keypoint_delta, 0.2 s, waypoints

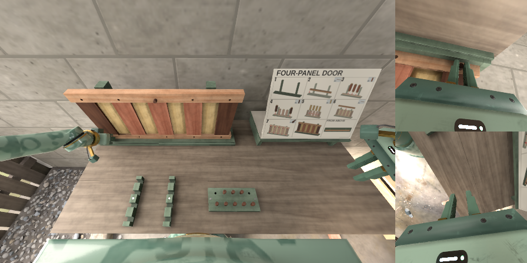R 437 356 144, 0 100 0, 19 0 98, 24. L -439 556 397, -1 81 58, -100 -2 1, 11. Base. Head 0 51. Camera 604, 0 78 62, 100 0 0

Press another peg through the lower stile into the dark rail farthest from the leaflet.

R500501502500499500500499500 L499501498511497502489497502 B500500499 E499499
